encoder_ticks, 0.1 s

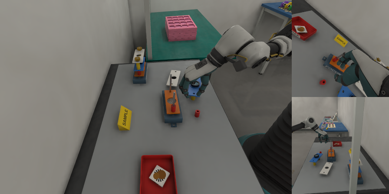R joints 15 16 89 -7 -74 37, 510 -390 136, 0 0 -100, 80 -61 0, 28, tips 15 26 124, 24 68 126, 6 68 125, -10 40 66, -22 39 59. Torso joints 425. Base. Camera 899 -117 538, -40 -63 -67, -81 59 -7
2218,2224,3063,1970,1206,2474,28,15,26,124,24,68,126,6,68,125,-10,40,66,-22,39,59,425,0,0,2048

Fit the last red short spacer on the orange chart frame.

2157,2194,3048,1932,1277,2502,28,15,25,124,24,68,126,6,69,125,-10,41,66,-21,39,59,425,0,0,2048
